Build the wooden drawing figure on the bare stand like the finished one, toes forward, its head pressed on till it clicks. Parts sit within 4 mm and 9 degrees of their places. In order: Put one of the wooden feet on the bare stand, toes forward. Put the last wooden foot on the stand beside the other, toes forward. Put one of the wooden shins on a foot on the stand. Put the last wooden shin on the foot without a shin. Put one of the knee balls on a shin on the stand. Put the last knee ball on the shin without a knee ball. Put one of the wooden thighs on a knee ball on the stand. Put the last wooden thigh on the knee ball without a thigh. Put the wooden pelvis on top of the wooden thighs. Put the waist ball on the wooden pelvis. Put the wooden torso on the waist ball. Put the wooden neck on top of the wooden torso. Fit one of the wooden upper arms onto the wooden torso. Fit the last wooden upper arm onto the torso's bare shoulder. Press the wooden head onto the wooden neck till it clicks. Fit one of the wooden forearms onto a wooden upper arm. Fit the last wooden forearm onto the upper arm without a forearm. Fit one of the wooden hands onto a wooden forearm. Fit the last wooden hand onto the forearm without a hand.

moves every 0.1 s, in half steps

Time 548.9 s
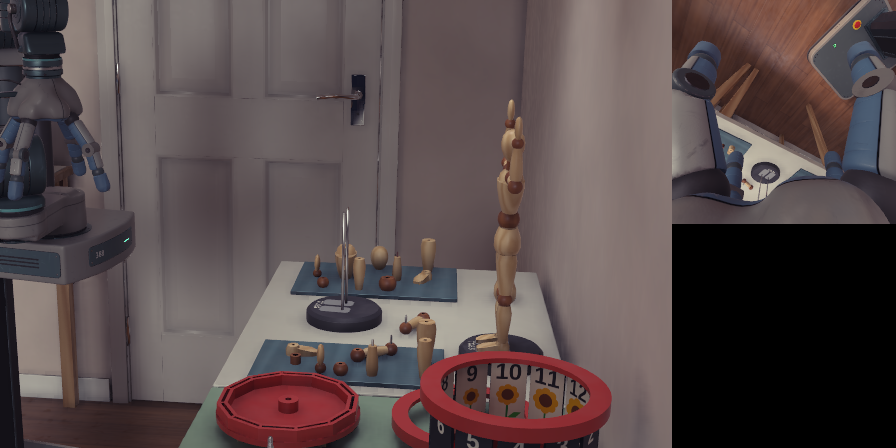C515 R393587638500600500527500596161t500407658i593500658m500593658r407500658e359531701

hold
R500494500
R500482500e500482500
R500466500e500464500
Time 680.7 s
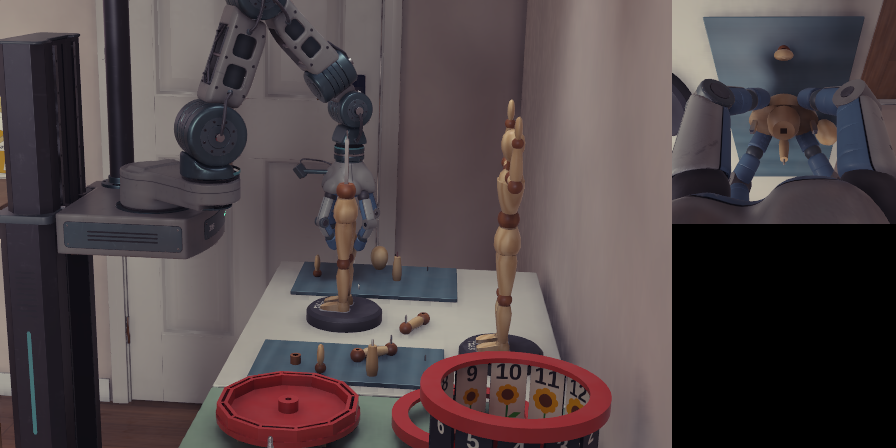C515 R512635734500600500578500563049t500466657i533500657m500534657r466500657e468518715

R510400466
R512398461500502500500
R513398457
R512398455498504502500
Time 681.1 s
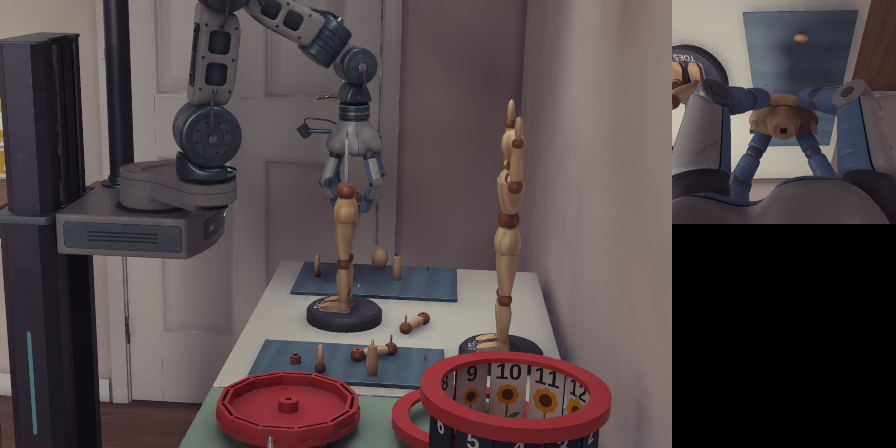C515 R514613725501600500578499562049t500466657i533500657m500534657r466500657e454514708

R512400451
R511400449
R509402448500502500500
R507402446
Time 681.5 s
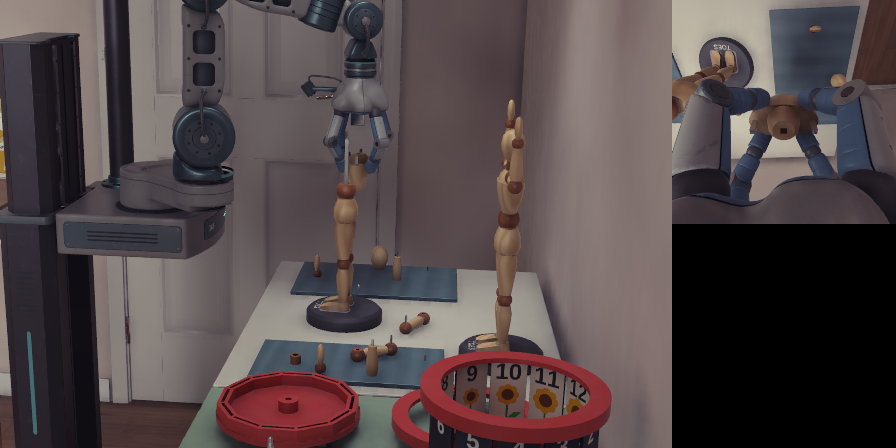C515 R516592714500600500580499560049t500466657i533500657m500534657r466500657e447514704

R506404442500502500500
R506406440498502500500e498500486
R503410437498502502500
R498412433500504502500
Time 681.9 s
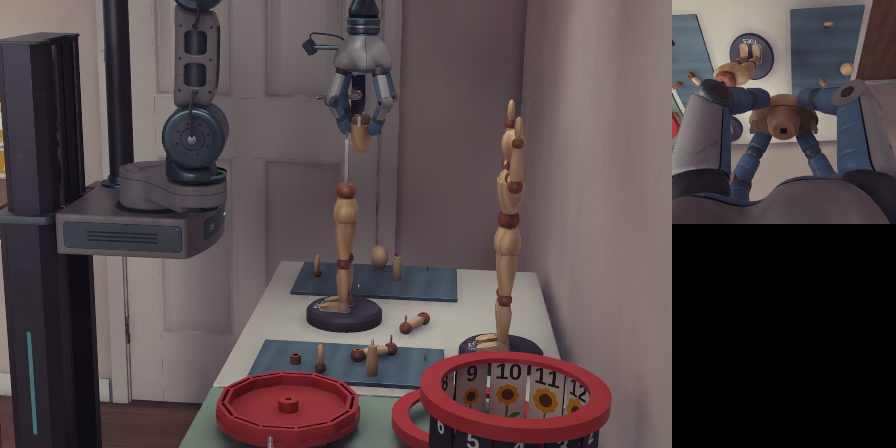C515 R517572701500600500581500559049t500466657i533500657m500534657r466500657e445514702

R493418426
R489428423500502500500
R480448420
R475470427
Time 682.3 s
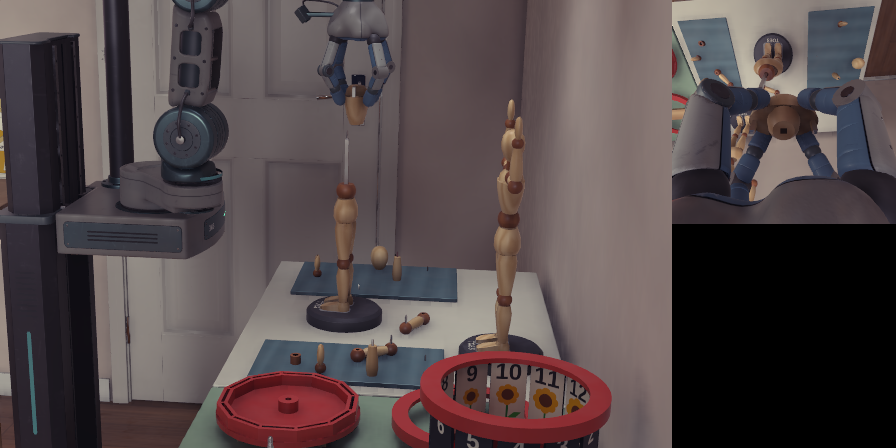C515 R513558685500600500582500558049t500466657i533500657m500534657r466500657e446514699

R477496447
R482510467
R491510485
R497504496
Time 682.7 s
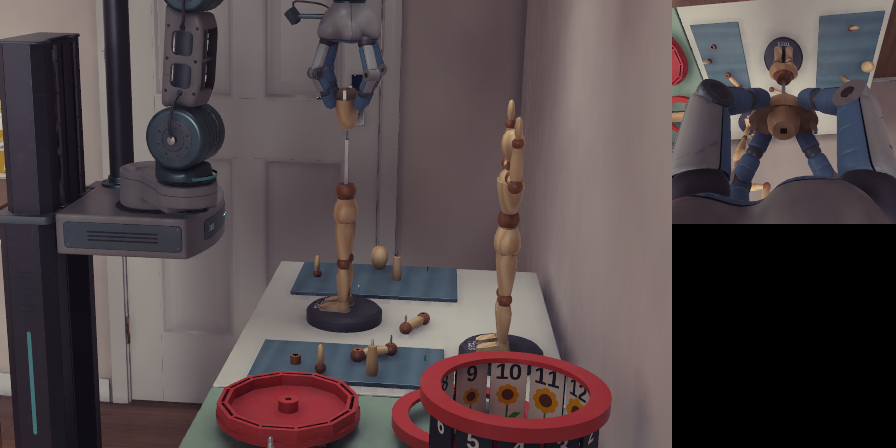C515 R510559679500600500582500558049t500466657i533500657m500534657r466500657e443514697

hold
R500500500
R500500500500502500500
R500502500
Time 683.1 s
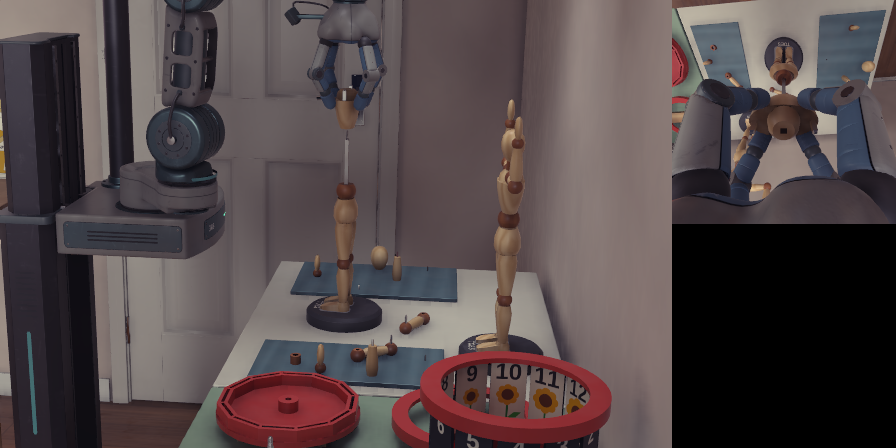C515 R510560679500600500582500557049t500466657i533500657m500534657r466500657e443514697

R500506500
R500510500
R500516500
R500526500
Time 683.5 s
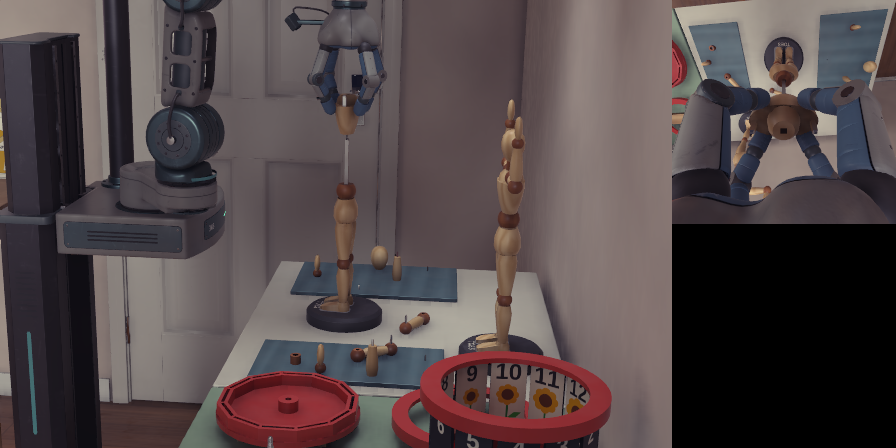C515 R510563679500600500582500557049t500466657i533500657m500534657r466500657e443514697

R500536500
R502554500
R502568500
R500572500
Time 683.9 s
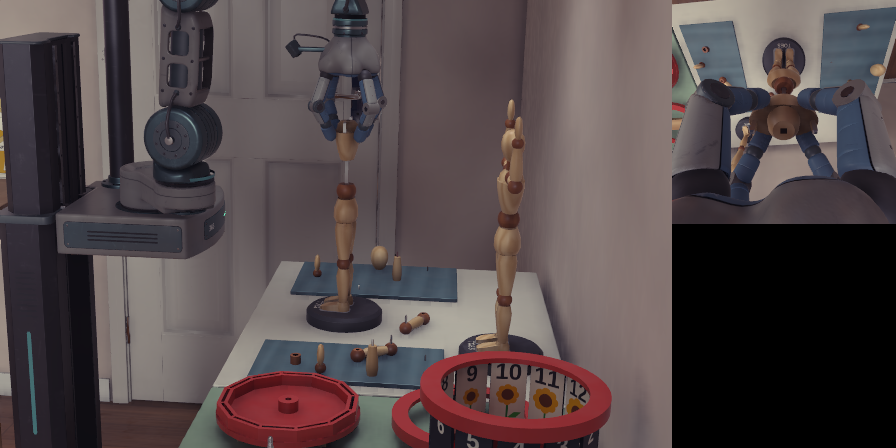C515 R511575679500600500582500557049t500466657i533500657m500534657r466500657e441514697

R498564500
R498546500
R500528500
R500512500
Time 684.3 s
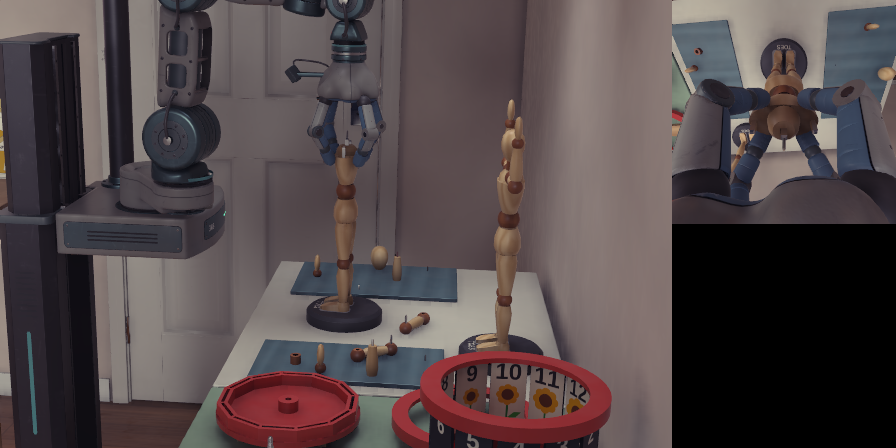C515 R510584679500600500582500557049t500466657i533500657m500534657r466500657e441514697

R500504500
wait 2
Rt500504499i494500498m500494498r506500498
Rt500499500i500500501m500500501r499500500
Rt500498500i502500500m500502500r498500500
Rt500496500i504500500m500504500r496500500
Rt500493500i508500499m500507499r493500500
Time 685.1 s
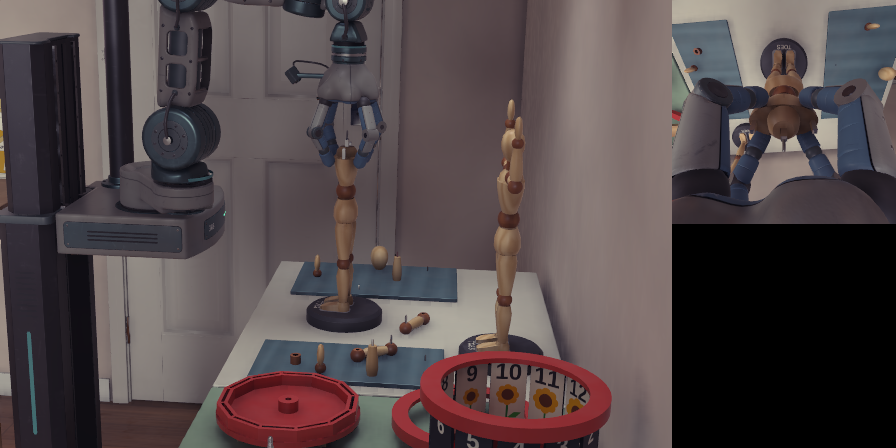C515 R510584679500600500582500557055t500463657i536500658m500537657r463500657e441514697

hold
Ri505500500m500504500r496500500
hold
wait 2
R500484500
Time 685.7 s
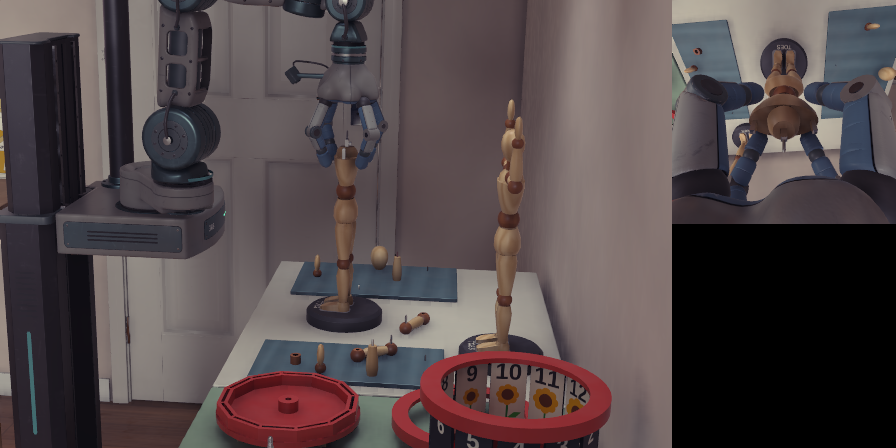C515 R510584679500600500582500557065t500458657i542500657m500542657r458500657e441514697

R499466496
R497452480
R493446463
R490456441
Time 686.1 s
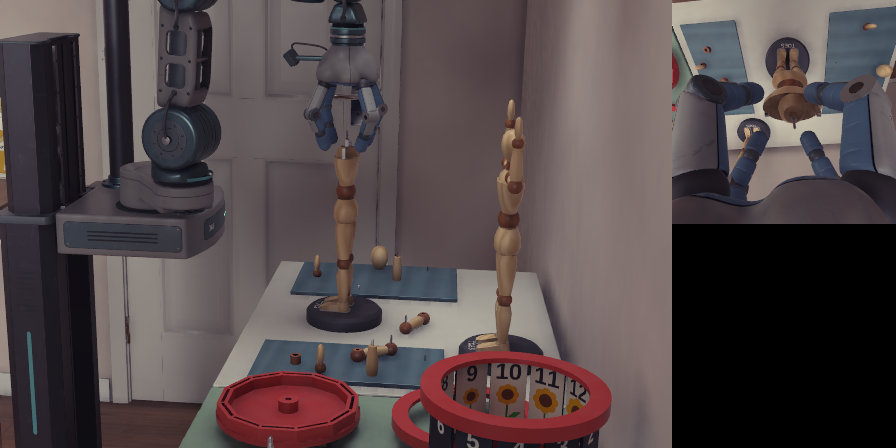C515 R510575675500600500582500557065t500458657i542500657m500542657r458500657e441514696

R485474425t500505500i494500500m500495500r505500500
R479502412500502500500t500511500i488500500m500489500r511500500
R478526406500504500500t500511500i488500500m500489500r511500500
R476546409500506500500t500511500i488500500m500489500r511500500
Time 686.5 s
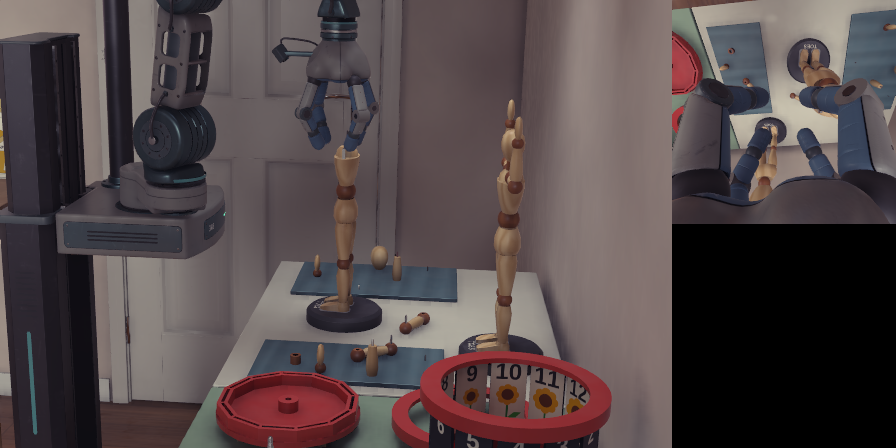C515 R506574657500600500583500556048t500467657i533500657m500534657r466500657e442515691

R475560415498510500500t500504500i496500500m500496500r505500500
R475574425498512500500t500509497i485500495m500486495r514500495
R476582433498512500500t500504500i496500500m500496500r504500500e500510464
R477588441498510498500m500497501r503500501
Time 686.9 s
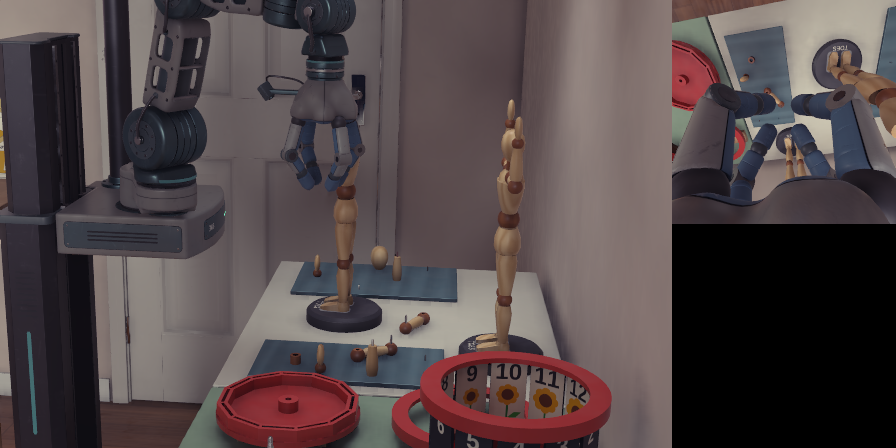C515 R500589641499600500587500550029t500476656i522500655m500523655r477500655e443516683

R478592445498510498500t500499501i500500501m500501501r499500501
R480596453500510500500t500514494i478500489m500479490r521500490
R483598458500512500500t500500501i499500500m500499500r501500500
R483600462498512498500t500507497i489500495m500488495r512500495
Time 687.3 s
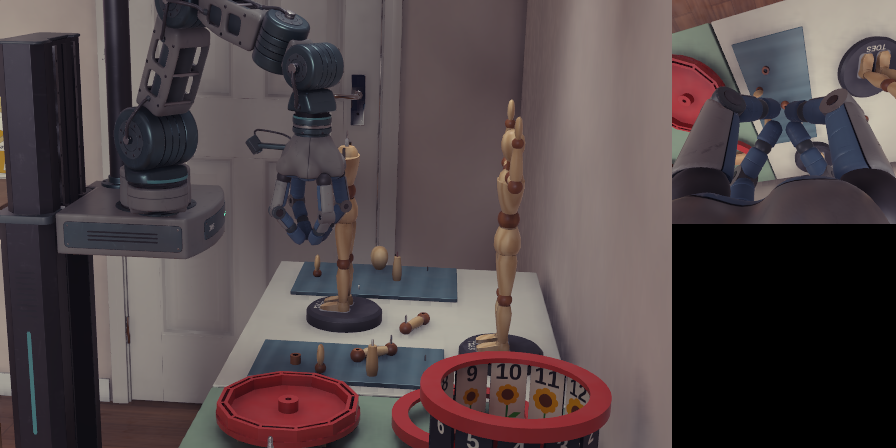C515 R496609630500600501590500543012t500483654i512500652m500514652r486500652e446520675

R482600469498510498500t500493503i512500505m500510505r490500505
R483602474498510500500i509500504r492500504
R486604476498510500500m500509504
R489604482498508500500
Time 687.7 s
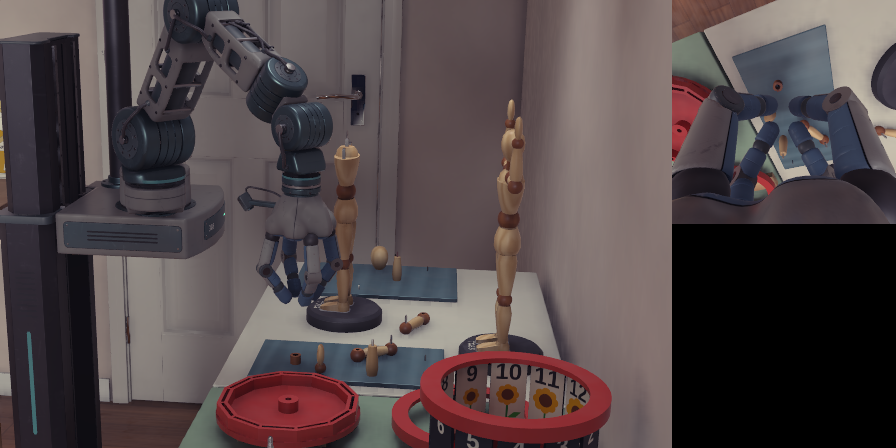C515 R493631624499600500593500536026t500477657i522500657m500522657r478500657e451526666

R492596487t500499501
R495574495500502498500
R500548500
R500522502
